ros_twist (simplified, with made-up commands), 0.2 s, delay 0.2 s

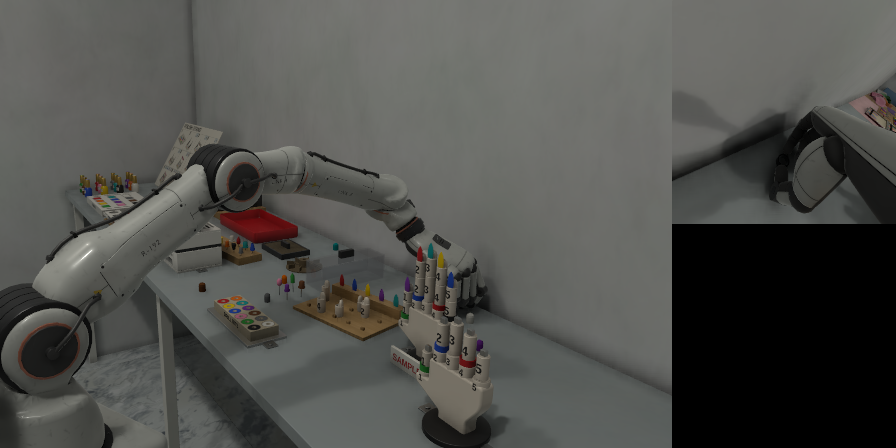R 825 -302 -1, 12 -4 -99, 13 -99 5, 12, tips 24 43 155, 25 90 157, 9 62 105, -14 57 94, -30 55 85. Base. Camera -328 -705 508, 82 50 -26, 53 -85 2

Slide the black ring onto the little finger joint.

twist: {linear: {x: 0.000, y: 0.000, z: 0.000}, angular: {x: 0.00, y: 0.00, z: 0.00}}
gripper: {position: 0.006}
thumb: {thumb_x: 0.000, thumb_y: 0.002, thumb_z: -0.002}
index: {index_x: 0.000, index_y: -0.001, index_z: -0.001}
middle: {middle_x: 0.000, middle_y: 0.000, middle_z: 0.000}
ring: {ring_x: 0.000, ring_y: 0.000, ring_z: 0.000}
little: {little_x: 0.000, little_y: 0.000, little_z: 0.000}
cmd_vel: {linear: {x: 0.000, y: 0.000}, angular: {z: 0.00}}
